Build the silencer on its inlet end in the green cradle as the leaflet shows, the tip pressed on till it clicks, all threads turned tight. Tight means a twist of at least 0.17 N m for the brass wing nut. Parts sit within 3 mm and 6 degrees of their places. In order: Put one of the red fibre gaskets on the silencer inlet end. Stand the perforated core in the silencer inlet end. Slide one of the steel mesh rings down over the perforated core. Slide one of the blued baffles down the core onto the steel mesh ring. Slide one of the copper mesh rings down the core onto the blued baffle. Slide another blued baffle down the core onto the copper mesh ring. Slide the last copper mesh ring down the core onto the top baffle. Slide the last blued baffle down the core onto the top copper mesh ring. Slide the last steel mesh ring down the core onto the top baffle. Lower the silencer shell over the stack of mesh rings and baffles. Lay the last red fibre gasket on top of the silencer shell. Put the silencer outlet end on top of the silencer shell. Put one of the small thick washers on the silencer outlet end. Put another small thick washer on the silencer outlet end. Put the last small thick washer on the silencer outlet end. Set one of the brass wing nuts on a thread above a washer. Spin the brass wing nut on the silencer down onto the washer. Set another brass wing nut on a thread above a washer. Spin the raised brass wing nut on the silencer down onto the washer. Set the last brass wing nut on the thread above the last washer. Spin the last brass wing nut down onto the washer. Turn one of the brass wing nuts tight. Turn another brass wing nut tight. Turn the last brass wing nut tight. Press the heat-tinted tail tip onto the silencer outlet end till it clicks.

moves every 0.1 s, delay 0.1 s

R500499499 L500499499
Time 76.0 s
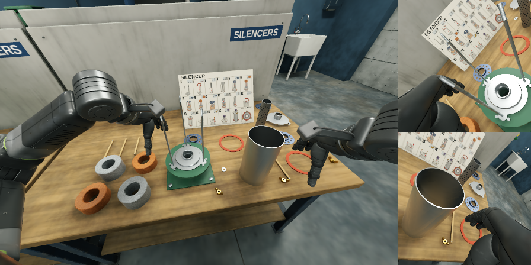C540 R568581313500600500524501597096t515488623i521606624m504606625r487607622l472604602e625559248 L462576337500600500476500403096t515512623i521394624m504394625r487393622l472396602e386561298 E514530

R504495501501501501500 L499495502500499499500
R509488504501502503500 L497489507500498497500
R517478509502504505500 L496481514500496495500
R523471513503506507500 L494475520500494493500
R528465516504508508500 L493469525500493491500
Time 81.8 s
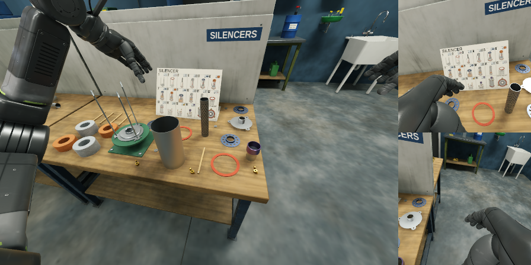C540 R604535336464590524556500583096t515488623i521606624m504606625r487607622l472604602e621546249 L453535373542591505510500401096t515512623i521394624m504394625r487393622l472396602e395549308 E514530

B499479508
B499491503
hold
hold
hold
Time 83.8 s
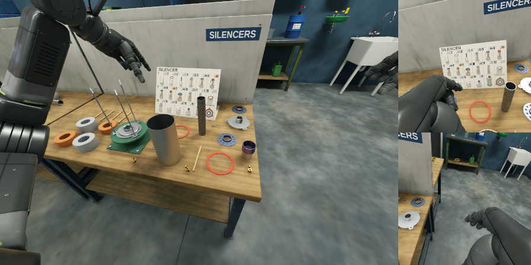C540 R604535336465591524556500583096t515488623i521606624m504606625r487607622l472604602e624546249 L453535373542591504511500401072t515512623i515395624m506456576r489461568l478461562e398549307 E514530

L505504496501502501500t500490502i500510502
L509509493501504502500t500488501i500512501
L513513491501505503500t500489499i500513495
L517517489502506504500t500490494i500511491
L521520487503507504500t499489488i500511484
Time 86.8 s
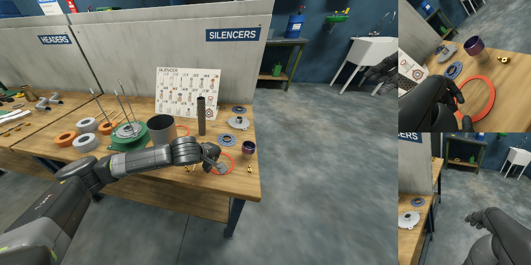C540 R604535336465590524556500583096t515488623i521606624m504606625r487607622l472604602e624546249 L509617339506599508442510419012t517472606i518434608m506456574r490460566l478461559e413586309 E514530

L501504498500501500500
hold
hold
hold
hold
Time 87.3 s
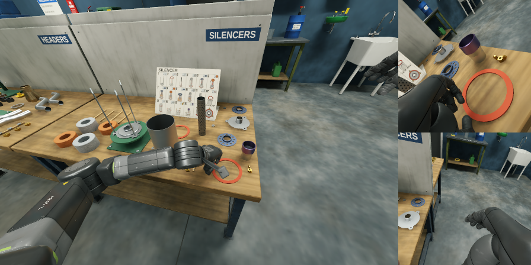C540 R604535336465590524556500583096t515488623i521606624m504606625r487607622l472604602e624546249 L509619339506600508442510419012t517472606i518434608m506456574r490460566l478461559e414587309 E514530

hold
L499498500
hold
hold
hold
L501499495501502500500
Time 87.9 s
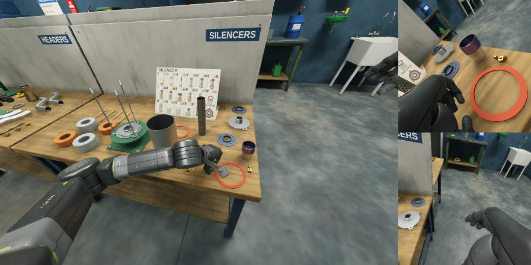C540 R604535336465590524556500583096t515488623i521606624m504606625r487607622l472604602e624546249 L509618339506600508442510419012t517472606i518434608m506456574r490460566l478461559e414587309 E514530

L503499491501505500500
L506499485500509500500
L508500482500511500500
L509500480500512500500
L508499481500512499500e500497502
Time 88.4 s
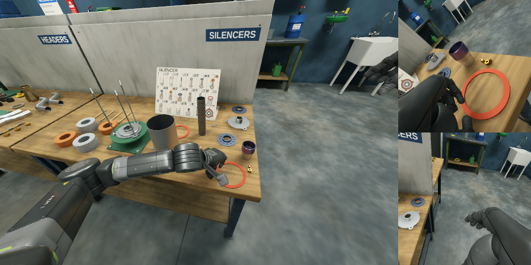C540 R604535336465590524556500583096t515488623i521606624m504606625r487607622l472604602e624546249 L512619333507599508431510428012t517472606i518434608m506456574r490460566l478461559e414587309 E514530

L506499485500509499500
L504499490500506500500
L502499494500504500500
L500499497
hold
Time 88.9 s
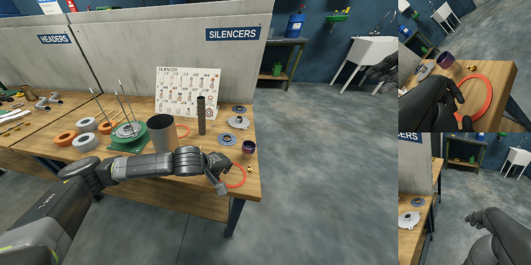C540 R604535336465590524556500583096t515488623i521606624m504606625r487607622l472604602e623546249 L515618327508599507423511438012t517472606i518434608m506456574r490460566l478461559e414586309 E514530

hold
hold
L500505499
L500512499499499500500
L500516499
L499516500
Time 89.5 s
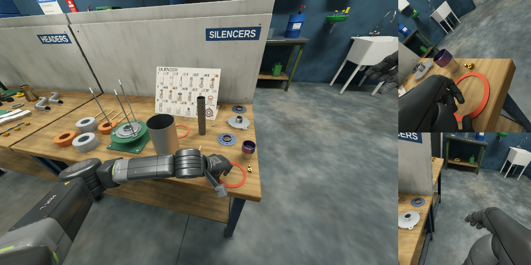C540 R604535336465590524556500583096t515488623i521606624m504606625r487607622l472604602e623546249 L515623327508600506423510437012t517472606i518434608m506456574r490460566l478461559e414588308 E514530

L499513500
L499511499
L499507499
L499505499
hold
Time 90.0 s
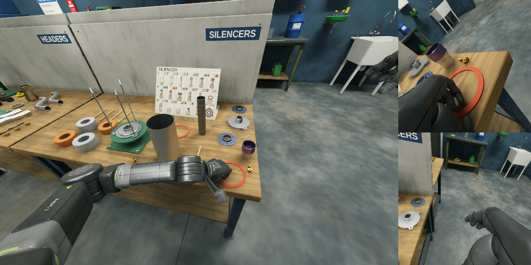C540 R604535336465590524556500583096t515488623i521606624m504606625r487607622l472604602e624546249 L515628327508599506423510437012t517472606i518434608m506456574r490460566l478461559e413591307 E514530

L499502500
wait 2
Lt500496501i500505500
L499501500
L499500500i500505500
Lt500498501i500505500
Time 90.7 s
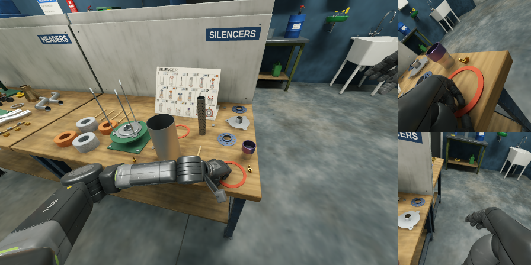C540 R604535336465590524556500583096t515488623i521606624m504606625r487607622l472604602e624546249 L515628327508599506423510437007t517469606i518438608m506456574r490460566l478461559e413591307 E514530

Lt500498500i500505500
Lt500498500i500505500
L499499499t500497500i500505500
Lt500497501i500505500
Lt501500500i500502499r500500499
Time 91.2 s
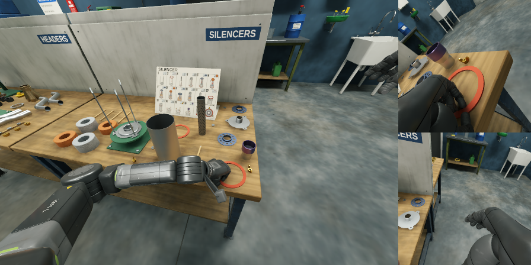C540 R604535336465590524556500583096t515488623i521606624m504606625r487607622l472604602e623546249 L515628327508599506423510437001t517466606i518444608m506456574r490460566l478461559e413591307 E514530

L500500499t501496497i501505496m500500498r500500497l501500498
Lt501497498i501503497m500500497
L499500499t500495498i501505498m500500497r500500497l501500497
Lm500500497r500500497
Lt500494497i501506497m500500497l500499498
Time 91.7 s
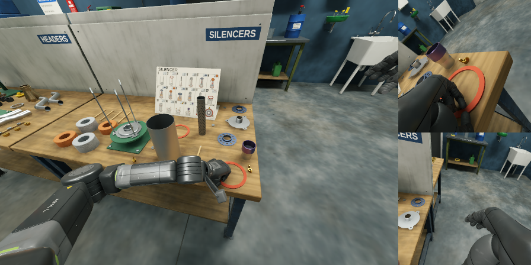C540 R604535336465590524556500583096t515488623i521606624m504606625r487607622l472604602e623546249 L515628327508599506423510437000t518466606i519444608m506456571r490460563l479461557e413591307 E514530

Li501507497m500500497r500499498l500499498
Lt501493496i501507496m500500497r500499498
L499501499
Lt501492496i502508496m500499498r499499498l500499498
Lt501491495i502509495m500499498
L499500500
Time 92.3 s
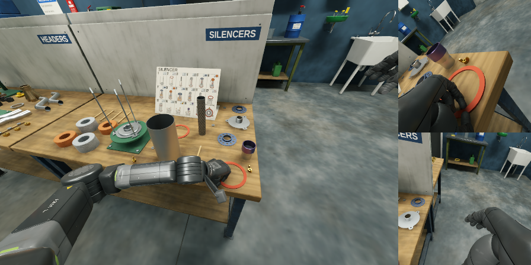C540 R604535336465590524556500583096t515488623i521606624m504606625r487607622l472604602e624546249 L515628327508599506423510437001t518466606i520445608m506455566r490458559l478459553e413591307 E514530

Lt501490495i501510495m500500498r500499498l500499499
hold
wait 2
Li502510494m500500499r500499499l501502501
hold
Lt501489494
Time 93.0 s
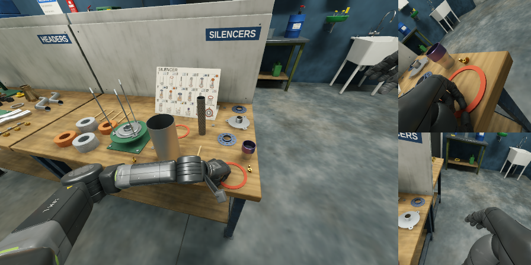C540 R604535336465590524556500583096t515488623i521606624m504606625r487607622l472604602e623546249 L515628327508599506423510437001t517466606i519445608m506455564r490457557l478459552e413591307 E514530

L499501499l501501501
Ll501501501
hold
hold
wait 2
L499495499
